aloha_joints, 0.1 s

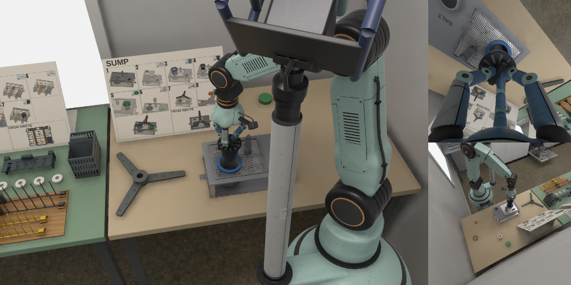R joints -41 6 117 -8 51 -54, 292 250 194, 0 -1 -100, -16 99 -1, 5, tips 0 -15 146, 6 6 144, -5 6 144. Torso joints 260. Base. Camera -504 406 1066, 67 -10 -74, -17 -99 -2
[-0.708, 0.108, 2.048, -0.132, 0.883, -0.943, 0.04, 0.000, -0.015, 0.146, 0.006, 0.006, 0.144, -0.005, 0.006, 0.144, 0.260, 0.000, 0.000, 0.000]

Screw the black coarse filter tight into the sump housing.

[-0.704, 0.119, 2.061, -0.130, 0.855, -0.946, 0.17, 0.000, 0.018, 0.122, -0.008, -0.020, 0.126, 0.008, -0.019, 0.126, 0.260, 0.000, 0.000, 0.000]
